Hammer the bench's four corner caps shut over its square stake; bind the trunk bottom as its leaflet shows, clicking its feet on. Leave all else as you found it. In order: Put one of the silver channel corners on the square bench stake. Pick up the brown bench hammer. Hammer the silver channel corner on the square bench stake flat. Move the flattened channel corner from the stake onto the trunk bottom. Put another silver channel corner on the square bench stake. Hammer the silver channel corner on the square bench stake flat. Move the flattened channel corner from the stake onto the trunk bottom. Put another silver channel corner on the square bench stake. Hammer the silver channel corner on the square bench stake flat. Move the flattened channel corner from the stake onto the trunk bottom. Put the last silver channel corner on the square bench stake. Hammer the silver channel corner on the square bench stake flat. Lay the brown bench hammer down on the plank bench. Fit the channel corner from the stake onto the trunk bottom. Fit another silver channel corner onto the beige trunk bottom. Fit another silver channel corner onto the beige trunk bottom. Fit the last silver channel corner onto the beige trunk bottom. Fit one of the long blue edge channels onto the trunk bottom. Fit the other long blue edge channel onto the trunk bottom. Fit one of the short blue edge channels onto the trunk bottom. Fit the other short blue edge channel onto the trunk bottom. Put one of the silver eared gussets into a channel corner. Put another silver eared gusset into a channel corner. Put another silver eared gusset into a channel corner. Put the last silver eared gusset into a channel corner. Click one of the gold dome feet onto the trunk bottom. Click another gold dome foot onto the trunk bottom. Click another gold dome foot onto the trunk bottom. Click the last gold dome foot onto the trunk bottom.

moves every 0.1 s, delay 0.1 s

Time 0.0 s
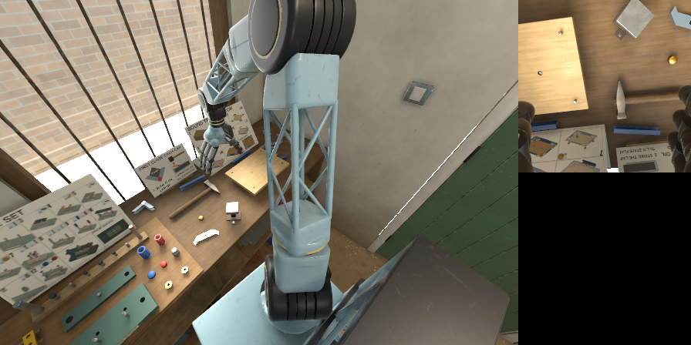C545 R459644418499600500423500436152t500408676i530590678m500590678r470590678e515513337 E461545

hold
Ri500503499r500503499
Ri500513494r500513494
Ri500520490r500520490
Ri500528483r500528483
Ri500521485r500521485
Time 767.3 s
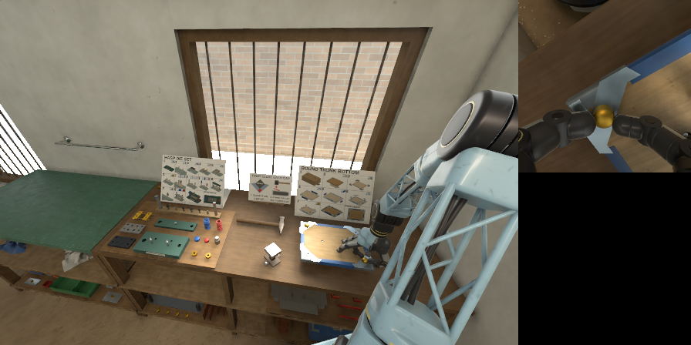C533 R616695382501600500426501568016t500479658i530602672m500518660r470606671e594528324 E488533

R499504501
R499502500
R499501500
hold
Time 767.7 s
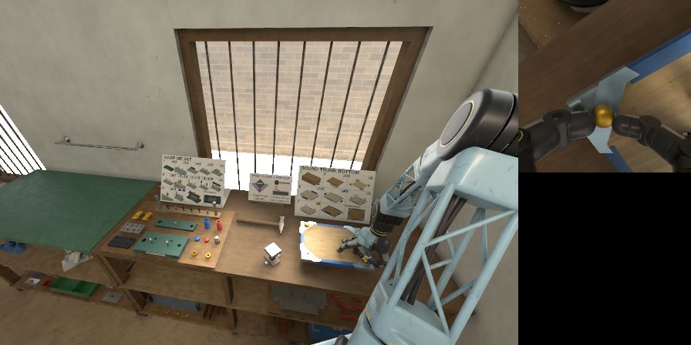C533 R615695381501600500426501568016t500479659i530601672m500517661r470606672e593528323 E488533

hold
R500501500t500514492i500496502m500480488r500504497
Rt500505498i500499501m500493497r500501500
Rt500499500i500499500m500501500
R500498500i500499500m500500499
R500495500m500500499r500502499
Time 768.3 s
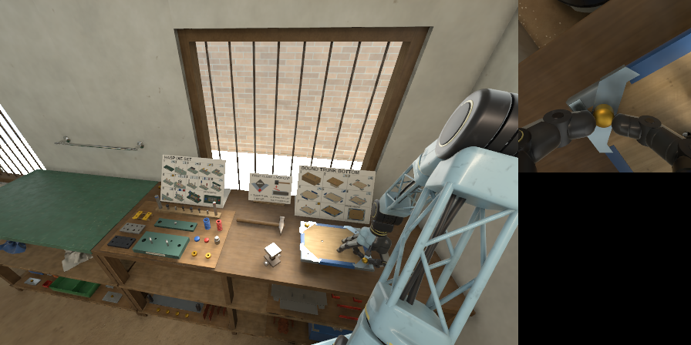C533 R615695381502600499426502568016t500479659i530602672m500518661r470607671e592528323 E488533

R501491501t500501500m500499500r500498502
R502489503i500508496r500505497
R504487505t500502499i500511494r500510493
R505486506i500517490r500515489
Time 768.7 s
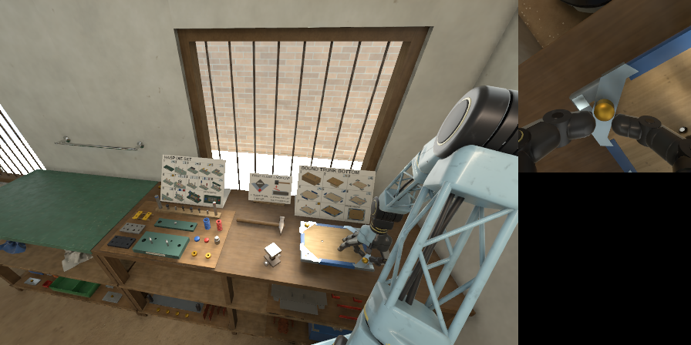C533 R616691382503600498426503567015t500479659i530605670m500517661r470608670e590526322 E488533

R504490504i500515490r500510493
Ri500511492r500508493
Rt500501500i500506495
Ri500503497r500505496
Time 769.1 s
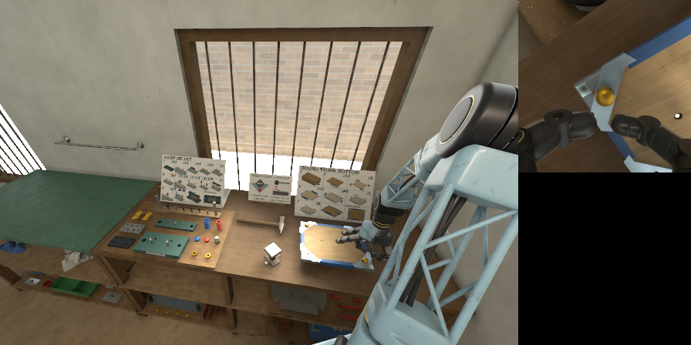C533 R617687383503600498426504568014t500480658i530621660m500517661r470620661e589525321 E488533

R500499500t500499500m500502500
R506492501500499500500t500495500m500505500
R516485503500498500500t500492500i500501499m500509500
R534487507500496501500t500492500
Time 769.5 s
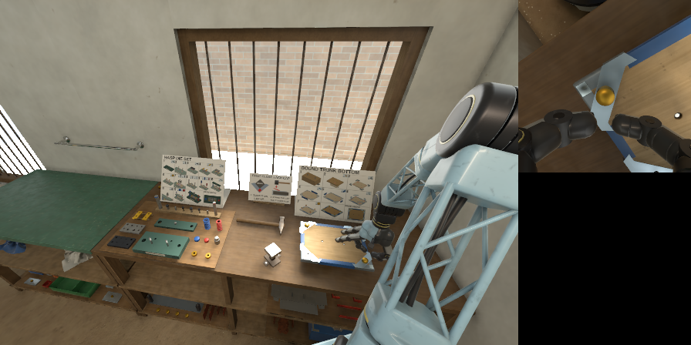C533 R619686384503600498426504567019t500478658i530624657m500520661r470625657e590525319 E488533

R550493511500494501500
R561499514500492501500
R564500514501490501500
R564500514501489501500m500501499
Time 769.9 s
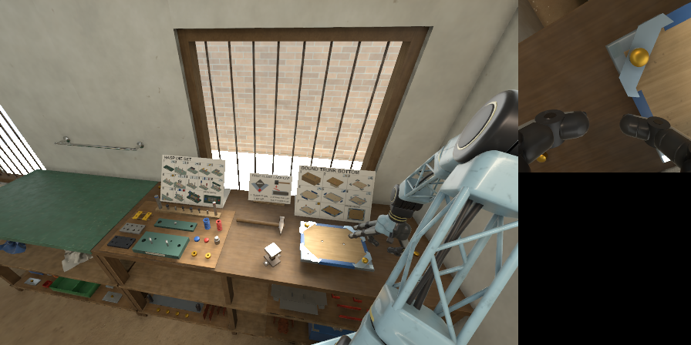C533 R636683388502600498421503561031t500472658i530624657m500526661r470625657e598529319 E488533

R566501514501489500500
R565501514501489500500
R564503514501490500500
R564510513501490500500
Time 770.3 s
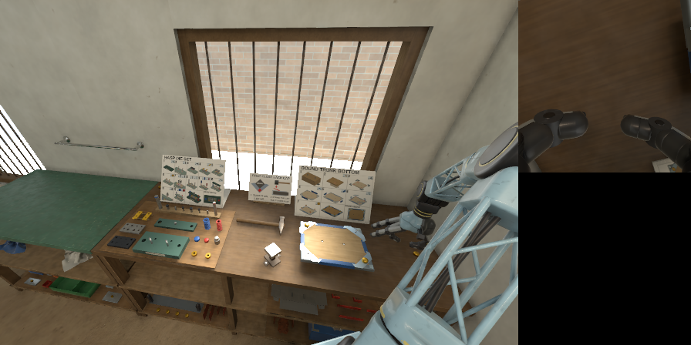C533 R663683394501600499412501547033t500471658i530624657m500527660r470625657e615539320 E488533

R559520513501491500500
R544533510501493500500
R527542506501496499500
R511540503501498499500
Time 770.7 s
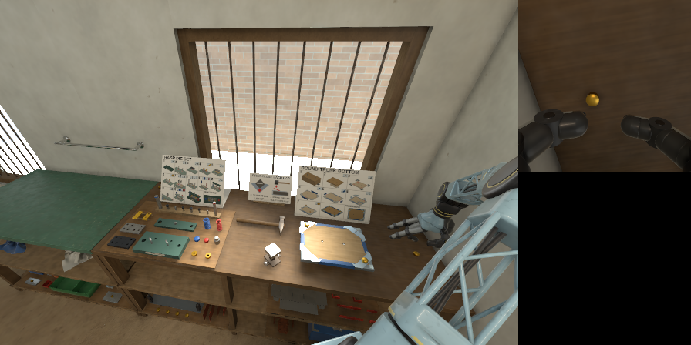C533 R688693400499600499406499535033t500471658i530624657m500527660r470625657e632559324 E488533

R503530502
R499516501
hold
hold
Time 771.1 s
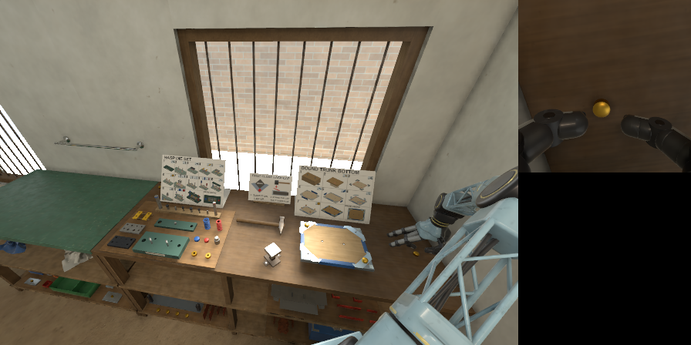C533 R690703400499600500406499534033t500471658i530624657m500527660r470625657e635564326 E488533

hold
R502510503
R504518506
R504520505
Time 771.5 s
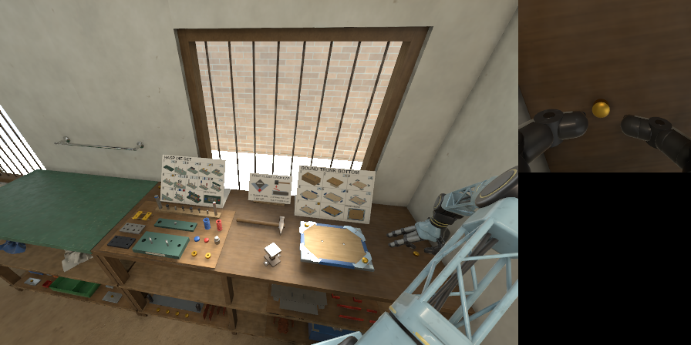C533 R690705401500600500406500534033t500471658i530624657m500527660r470625657e636567328 E488533

R503514503
R501511500
R501510500
R500507500
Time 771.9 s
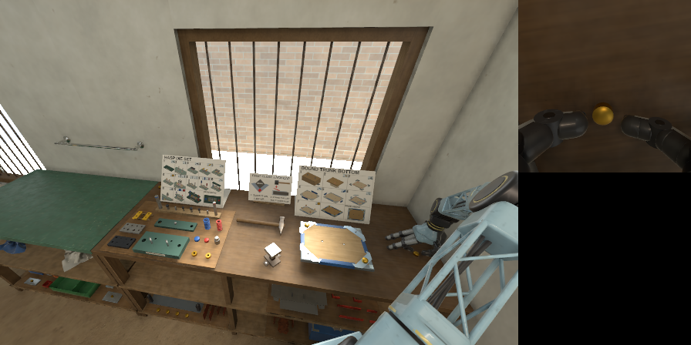C533 R691712402500600500406500534033t500471658i530624657m500527660r470625657e637571329 E488533

Rt500503499m500499500
Rt500506499m500495500
Rt500509500m500492500
Rt500511500m500489500
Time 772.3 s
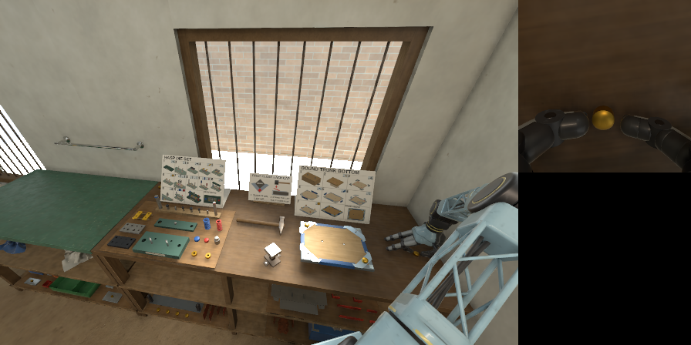C533 R691713402500600500406500534027t500474658i530624657m500524660r470625657e638571330 E488533

Rt500499500m500499500r500499501
R500500499t500500499i500496503m500497498r500496503
R500500500i500493506r500494505
R500500500t500503499i500493506m500495498r500493506
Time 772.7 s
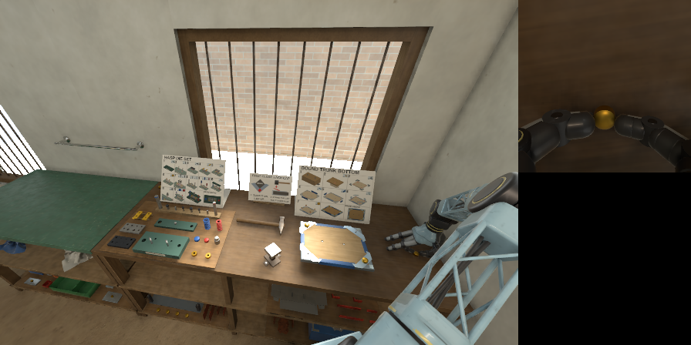C533 R691713402500600500406500534018t500478658i530622659m500519659r470622659e638571330 E488533

Ri500494505r500492506
Rt500503499i500492506r500493505
R500500499i500493505m500495498r500494504
R500497499t500504498i500493505m500494498r500493505
